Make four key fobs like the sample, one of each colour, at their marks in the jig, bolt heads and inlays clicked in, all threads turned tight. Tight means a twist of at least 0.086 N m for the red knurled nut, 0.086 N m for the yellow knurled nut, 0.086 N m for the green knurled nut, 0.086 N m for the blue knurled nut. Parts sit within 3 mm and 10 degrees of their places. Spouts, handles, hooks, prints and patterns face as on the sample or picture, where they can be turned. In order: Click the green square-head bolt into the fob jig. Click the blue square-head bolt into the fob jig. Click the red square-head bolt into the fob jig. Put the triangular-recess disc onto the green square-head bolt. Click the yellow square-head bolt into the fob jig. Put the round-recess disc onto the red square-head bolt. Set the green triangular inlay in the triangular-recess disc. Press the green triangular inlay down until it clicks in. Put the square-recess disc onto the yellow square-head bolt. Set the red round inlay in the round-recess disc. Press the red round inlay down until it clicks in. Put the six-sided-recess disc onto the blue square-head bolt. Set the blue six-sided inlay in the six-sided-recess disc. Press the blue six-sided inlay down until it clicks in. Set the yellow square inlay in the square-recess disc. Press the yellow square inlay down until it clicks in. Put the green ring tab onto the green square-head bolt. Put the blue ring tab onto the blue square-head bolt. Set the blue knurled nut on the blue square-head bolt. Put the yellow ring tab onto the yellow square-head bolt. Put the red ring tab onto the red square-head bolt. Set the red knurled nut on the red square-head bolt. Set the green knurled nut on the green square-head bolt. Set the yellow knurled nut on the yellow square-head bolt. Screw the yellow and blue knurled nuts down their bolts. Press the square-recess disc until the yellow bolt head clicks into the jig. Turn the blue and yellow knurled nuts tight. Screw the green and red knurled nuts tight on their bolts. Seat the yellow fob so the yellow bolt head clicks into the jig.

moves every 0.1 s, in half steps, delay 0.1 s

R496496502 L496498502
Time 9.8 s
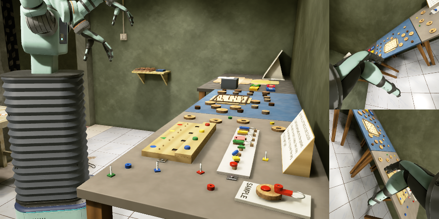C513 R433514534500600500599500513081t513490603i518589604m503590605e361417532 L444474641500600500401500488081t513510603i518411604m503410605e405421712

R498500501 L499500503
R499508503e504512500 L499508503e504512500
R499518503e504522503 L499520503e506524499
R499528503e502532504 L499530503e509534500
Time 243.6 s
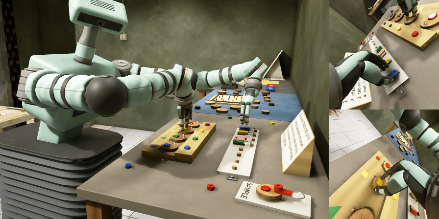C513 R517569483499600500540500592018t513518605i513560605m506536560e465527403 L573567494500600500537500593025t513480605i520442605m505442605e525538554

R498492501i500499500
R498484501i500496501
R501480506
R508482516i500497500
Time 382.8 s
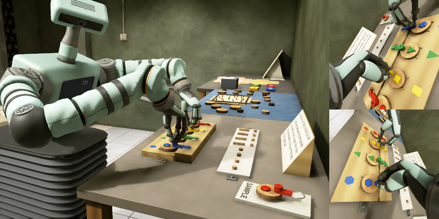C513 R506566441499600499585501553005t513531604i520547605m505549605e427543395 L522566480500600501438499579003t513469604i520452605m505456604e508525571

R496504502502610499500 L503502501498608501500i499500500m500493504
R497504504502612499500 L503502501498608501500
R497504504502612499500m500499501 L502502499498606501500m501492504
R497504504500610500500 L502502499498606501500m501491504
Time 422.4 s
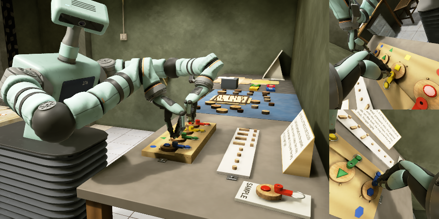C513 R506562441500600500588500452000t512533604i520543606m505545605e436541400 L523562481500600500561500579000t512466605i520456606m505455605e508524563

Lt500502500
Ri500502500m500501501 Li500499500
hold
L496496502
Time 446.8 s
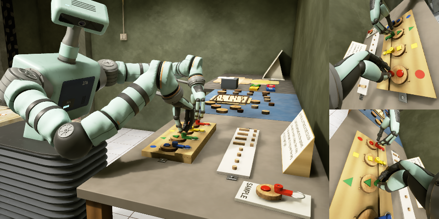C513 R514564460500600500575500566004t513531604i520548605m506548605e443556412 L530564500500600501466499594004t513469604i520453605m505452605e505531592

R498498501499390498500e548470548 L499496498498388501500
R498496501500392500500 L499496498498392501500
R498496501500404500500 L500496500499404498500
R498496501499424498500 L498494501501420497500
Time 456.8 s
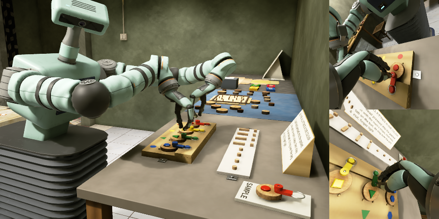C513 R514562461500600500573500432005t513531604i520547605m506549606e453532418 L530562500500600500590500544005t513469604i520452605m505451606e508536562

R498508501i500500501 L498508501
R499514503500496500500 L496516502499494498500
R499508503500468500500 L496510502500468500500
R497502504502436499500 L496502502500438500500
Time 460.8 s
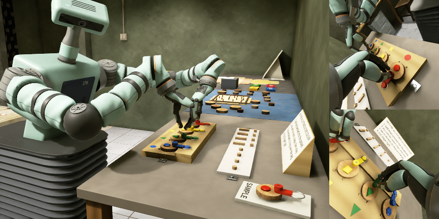C513 R514562461500600500598500479004t513531604i520548605m505548605e447547413 L530565500500600502547498588004t513469604i520452605m506452606e507542578

R497498499499408498500 L498496501498390501500
R497498499500408500500 L497498499498390501500
R497498499500408500500e506516517 L496498500499392498500
R497500499499406498500 L496498500499392498500e507472483
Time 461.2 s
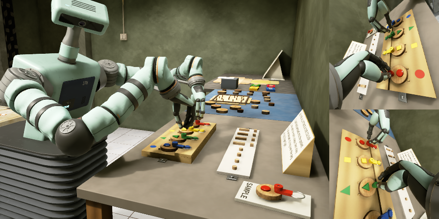C513 R514562461500600500584500554004t513531604i520548606m505548605e444555413 L530565500500600501456499590004t513469604i520452605m506452606e505536591

R499500498499406498500 L497498499498390501500
R499498498497410499500 L499498498498392501500
R498496501499420498500 L499496498499404498500
R496496502500434500500 L497496499501420497500
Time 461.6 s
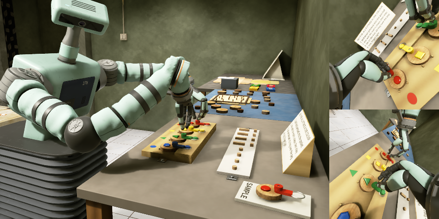C513 R514562461500600500537500593004t513531604i520548606m505548605e448553417 L530565500499600500408500539004t513469604i520452605m506452606e507531584

R496496502500462500500 L497502499502452499500
L497510499500490500500
L498508501501530502500
L496506502501564502500
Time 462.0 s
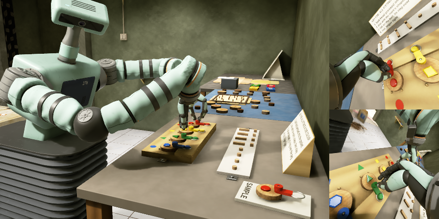C513 R514562461500600501507499600004t513531604i520548606m505548605e452549421 L530566500501600500400501507004t513469604i520452605m505453605e508527578

L496504502501590502500
L499504503501604502500
L501504502498610501500i501501500m500497502
L501504502498612501500
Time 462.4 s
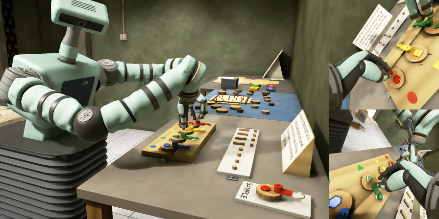C513 R514562461500600500507500600004t513531604i520548606m505548605e452549421 L530566500500600501427499568003t513469604i520452605m505455604e505536590

L500502500498610501500m500495503
L500502500498610501500m500494503
L500502500498612501500
L499502498498612501500i499500500m501493504e514522429
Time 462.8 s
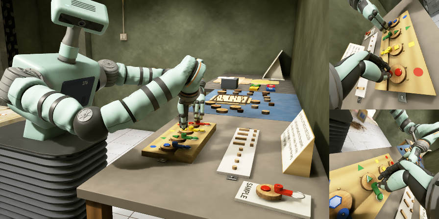C513 R514562461500600500507500600004t513531604i520548606m505548605e452549421 L530566500500600501491499600002t512469604i521452605m505456603e505540589

L499502498498610501500m501492504
L498502496500610500500m501491504
L498502496500598500500t501500500m501490505
L498498496498580501500
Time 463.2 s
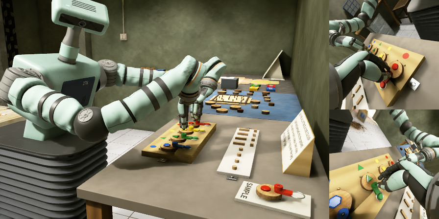C513 R514562461500600500507500600004t513531604i520548606m505548605e452549421 L530566500500600501574500568003t512469604i520452605m505455603e508539568

L497482499500548500500m501489505
L497470499e499486471
L497474499m500499500e498496483
Lm500505498
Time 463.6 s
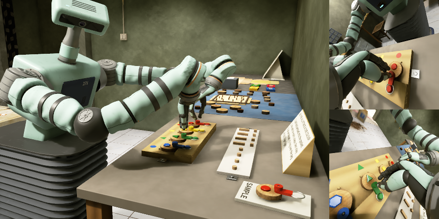C513 R514562461500600500507500600004t513531604i520548606m505548605e452549420 L530563500500600501590500544008t513469604i520452605m506446608e509536562

L496494502m499506497
Lt499500500m499505498
R497498499t500502500i500496499m500498500 L498500501t499498500i500503500m500505499
R497506495t500504500i500494499m500495500 L498506501t500496500i500505500m500506500
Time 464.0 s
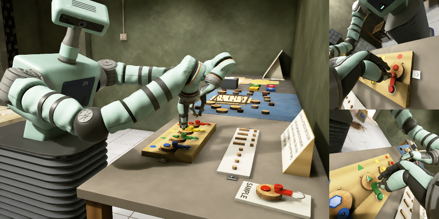C513 R514562461500600500507500600004t513531604i520548606m505548605e452549420 L530562500500600501590500544005t513469604i520452605m505451606e509535562

R498512492i500495500 L498510501500496500500t500495500i500505500m500505500
R497510495t500504500m500496500 L496508502500468500500t500495500i500504500m500504500
R497504499t500503499i499499499m500499499 L497504504499438498500t500497499i500503499m500502499
Rt501508497i499496498m500496498 L498500505499414498500t501492497i499506498m500505498
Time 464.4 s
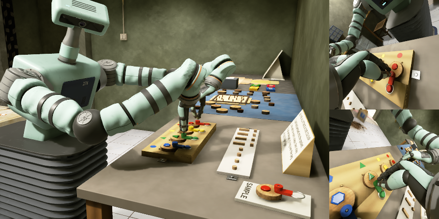C513 R514564460500600500507500600000t513534604i520543606m505543605e451550420 L530564500500600501585500553000t513465605i520457606m505457606e508538565

R496496502498502501500t500506498i499497499m500497499 L495498504498398501500t500495499i499503499m500503499
Rt500504499 L495498503498394501500
R497498499499502498500m500498499 L496496502500394500500t501496499e485508565
R497498499 L496496500499392498500t501497499i501500500m500501499
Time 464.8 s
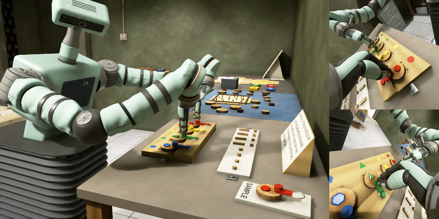C513 R514564460500600500508500600000t513536604i520542606m506542605e451550420 L530565501500600501529499596000t512465605i520459605m506458606e506543582

R497498499500502500500i500498499 L495498498497392499500i501500500
R497498499500504500500 L495498498498394501500i500501500
L496496497500396500500t500496499e506472486
R497496499 L499496498499406498500m499502499
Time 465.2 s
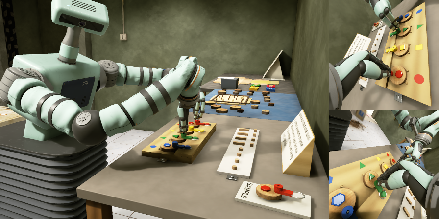C513 R514565460500600500510500599000t513535604i520542605m506542605e451551420 L529565500500600501450499587000t513465605i521459605m506458605e505538591

L496496497499422498500
R498504501500502500500e503512507 L497502499500454500500
R498510501e502518508 L499510498
R498516501e500516509 L500516500
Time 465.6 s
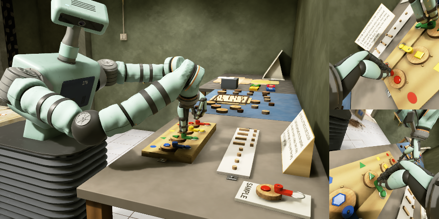C513 R514565460500600500511500599000t513535604i520542605m506542605e451551420 L529565500500600500412500547000t513465605i520458606m505458605e507533585

R500518500500500500500e499512507 L500518500
R502524499 L502526499t501494498i499502499m500502499
R503528496498504501500t501506498i500499500 L504530500501504502500t501493498
R504528494499524503500t502510497i500499500m499498499 L504532500502526504500m500503499
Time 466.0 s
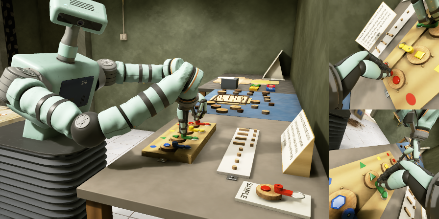C513 R514566461501600500511500599000t512534605i519539604m506541604e451553421 L529566500502600499411502546000t512465605i520459605m505458605e507535585

R504528494499550503500 L504532500504550505500t501492497i499502499
R504528494499570503500 L503530501504568505500
R502528495499580503500e464544475 L503530501504580503500
R502528495498584501500e465538479 L503530501503586501500t502489497i499504499m500504499
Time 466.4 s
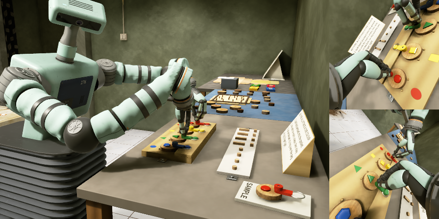C513 R514566461501600500543499590000t511534605i519538604m505541604e447557417 L530566500501600499431501572000t512465605i519460605m505460604e505538589

R502528495498586501500e471528481 L504530503503586501500t502489496
R501528493501586502500e480516485 L505530502504586503500
R502528495501586502500m500497499e489508492 L504530500504586503500
R502528495499586503500e502500499 L504530500503586501500
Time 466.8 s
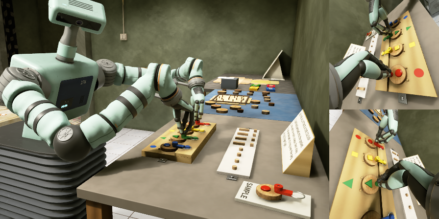C513 R514566461501600500589499546000t511535605i519538604m505541604e442560414 L530566500501600499488501599000t512466605i519462604m505461604e505542588

R502528495499584503500e510494506 L504528500503586501500
R502528495499574503500e514492511 L506528499501576502500
R502528495499562503500e513494514 L505528497501562502500
R502526495499538503500 L505528497502538499500
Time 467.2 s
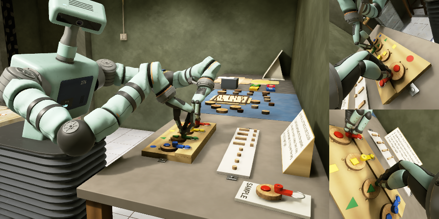C513 R514566461501600500599499488000t511535605i519538604m505541604e445556415 L530566500500600499547500588000t512467605i519462604m505462604e507543578

hold
hold
hold
R497518495 L504518500
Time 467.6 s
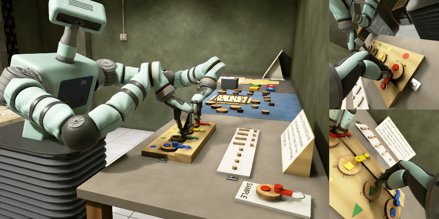C513 R514566461502600500596498472000t511535605i519538604m505541604e447555416 L530566500501600500561500580000t512467605i519462604m505462604e508542574

R496510497 L504510503
R496500497t502509497i499499499 L503500501
R495492498 L501492502
R495488498i499498499 L498488501t500494498i500499500m500499500
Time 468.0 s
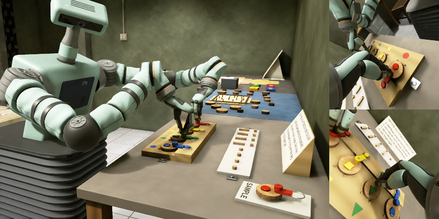C513 R514566461500600500596500472000t512535604i520540605m505541605e448553416 L531566500501600501561499579000t513465605i520460605m506461605e508541575

R494486501500496500500 L494486501498496501500
R494490501500470500500 L492490502498470501500
R496496500500440500500 L495496503500440500500t501493498i500501500m499502499
R497502499500416500500e476542492 L496502502500416500500
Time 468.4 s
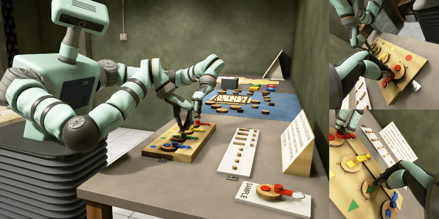C513 R514564461500600500600500494000t512536604i520541605m505542605e445555414 L530564500501600501541499591000t512465605i520460605m505459605e507540581

R498502496500402500500 L498502501500402500500e486504558
R500502496500396500500 L497500499498398501500i499502499m500502499
R498500496500396500500t501505498i499498499m500498499e509510518 L496500500498396501500t500496499i499501500m500501500
R499500498500396500500t501503499i499499500m500499500 L496502500500396500500t500497499
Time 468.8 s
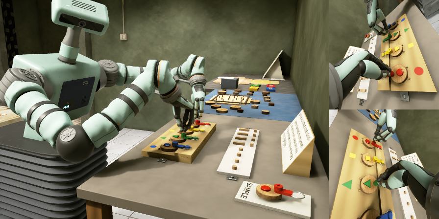C513 R514564460500600500582500557000t512536604i520541605m505542605e443559413 L530564500500600501476499597000t513464605i520459605m505459605e505539590

R502502499500398500500 L496500497500398500500t500496499
R501502497500408500500 L498498496497408499500m500501499
R499502498499426498500m500498499 L499500498497426499500t500497499
R498506501499458498500i500498499 L497504499500456500500
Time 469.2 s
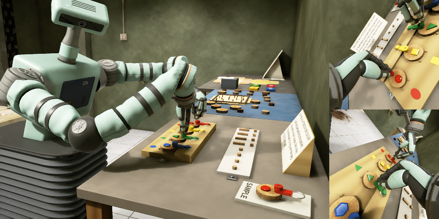C513 R514564460500600500523500597000t512536604i520542606m505542605e449555419 L529564500500600500418500557000t513464605i520458606m505459605e506531589

R496512502500486500500 L497512499
R498518501e503516514 L500520500t500496499
R500524500t501504499m500498499 L502524499
R502530499i499498500 L502530499t501495498
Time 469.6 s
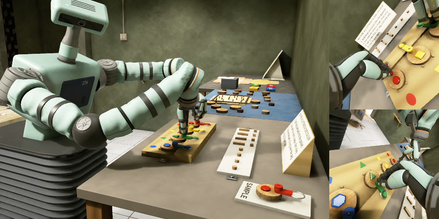C513 R514566460501600501511499599000t512534605i520540604m505541604e451554422 L529566500501600499411502546000t512465605i520459605m505459605e506530586

R505534496t501509497i499498499m500497499 L504536498t501493498i500502499m500502499
R505536493t502511496i500498499
Lt501492497i499502499m500502499
Rt502512496
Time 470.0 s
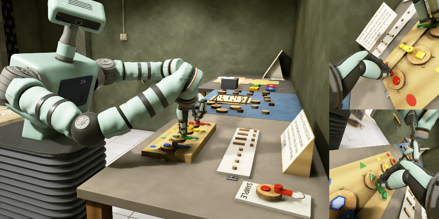C513 R514566461501600501511499599000t511533605i519538604m505540604e451554423 L530566500502600498411503546000t512465605i520460605m505459604e506531585

L502536499t501489496i499504498m500504498
R505534493497504504500 L503536501504504505500m500504499
R505534493497522504500 L503536501504522505500
R505534491499542503500 L503536501504542505500i499504499
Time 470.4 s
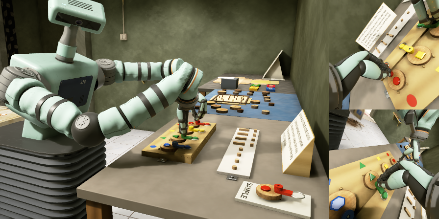C513 R514566461501600501518499598000t511533605i519538603m505540604e451555422 L530566500502600499414502552000t512466605i520460604m506461604e506532586

R505534491499558503500 L503536501504558503500
R505536491499570503500e464550482 L503536501504570503500
R505536491499574503500e465546483 L502536499504574503500
R505536491499574503500e470538484 L504536500504572503500e495538507
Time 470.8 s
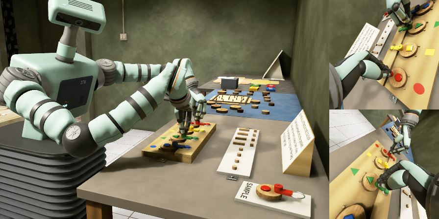C513 R514566461501600500556499583000t511533605i519538603m505540604e447560419 L530566500502600499443502582000t513465605i520461604m506461604e505535590

R503536492499574503500e473530486 L504536500504572503500
R503536492501574502500e480524490 L504536498504574503500
R503536492501574502500e486518494 L504536498504574503500
R503536492502574504500e493512499 L504536500503574501500
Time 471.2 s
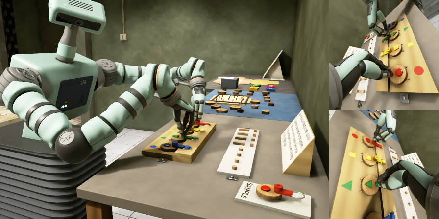C513 R514566461502600500591498542000t511534605i519537603m505541604e443563416 L530566500501600499493501600000t513466605i520462604m505462604e505539589

R503536492502572504500e500508504 L506536499503574501500
R501536493502572504500e505504511 L506536499503572501500
R501536493501566502500e509504514 L506536499503564501500
R501536493501554502500 L506536499503554501500
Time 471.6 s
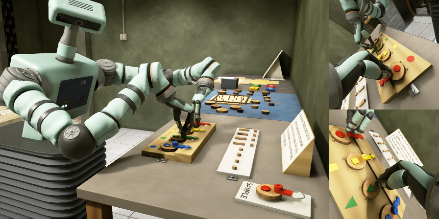C513 R514566461502600500600498491000t510535605i519537603m506542604e445561417 L530566500500600499544501590000t513466605i520461604m505462604e507541580

R501536493502532504500 L505536497502532499500
L505536497502512499500
R502536495
hold
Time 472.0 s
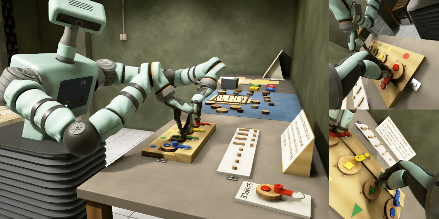C513 R514566461502600500596498472000t510535604i519537603m506542604e447559419 L530566500501600499561500580000t514467605i520462604m505462604e508540574

R502534495
R500526496 L506528499
R498518496 L504520500
R496510497 L504512503
R495502498 L502504504
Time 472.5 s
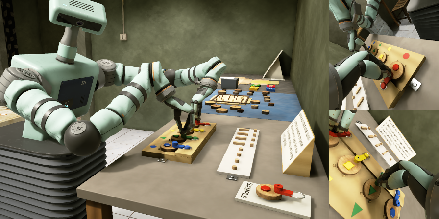C513 R514566461501600500596499472000t510535604i519537603m506542604e448558419 L530566500500600500561500579000t514467605i520461604m505462604e508540574

R494496501 L499498503
R494490501i499499500 L496492502
L496490502
Rt501508497i499498499 Lt500498500i500498501m500497501
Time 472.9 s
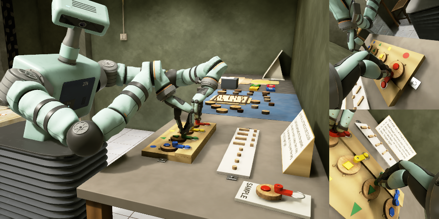C513 R514566460500600500596500472000t512536604i520540605m506542605e448557418 L531566500500600500561500579000t513465605i520460605m506461604e508539576

R495500503t501507497i499498499
Li499499500
Rt502509497i499497499 Lt500497499
hold
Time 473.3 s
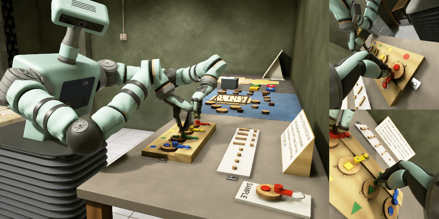C513 R514565461500600500596500472000t512536604i520540605m506542605e448556418 L530564500501600500561500579000t513465605i520458605m506459605e508538576

L497504499
R498506501t501503499i499499500m500498499 L498506501t500497499
Ri499500500 L500506500
Rt501503499m499499500
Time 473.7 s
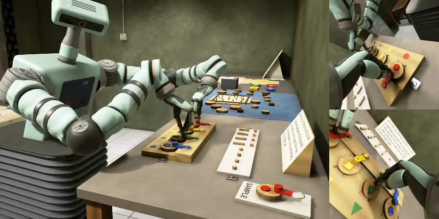C513 R514565461500600500596500472000t512536604i520541605m506542605e448556418 L530565500500600500561500579000t513465605i519459605m505459605e508539576

Rt501503499
Ri501500500 Lt500497499i501499500
Rm500499499
hold
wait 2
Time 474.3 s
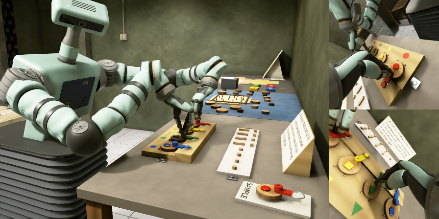C513 R514566461500600500596500472000t512535605i520540605m505542605e448557418 L531566500500600500561500579000t513465605i520460605m505459605e508539576

R497484499i500501500 L497486499t500498499i500498500
R497472499t501501499i500503500m500501500 L496472500t500500499i501496501m500498500
R496480502t501497499i501507501m500504500 L496478502t499503499i502491502m500495500
R496492502t501496500i501509502m500506501 Lt499504499i502491501m500494500
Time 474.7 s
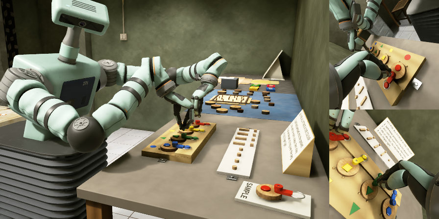C513 R514562461500600500596500472000t512534604i520540605m505543605e448554418 L530562500500600500561500579000t513466605i520459605m505458605e508537576

Rt501496500i501506500m500504500 Li500494500
Ri500506500 Lt500502500i500496499
Rt500499500 Li499498499
Ri500502500
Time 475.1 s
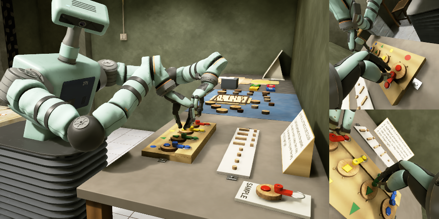C513 R514562461500600500596500472004t513530604i520546605m505547605e449554418 L531562500500600500561500579004t512469604i520453605m505453605e508537576

R497496499 L497496499
R497494499 L496494500
hold
hold
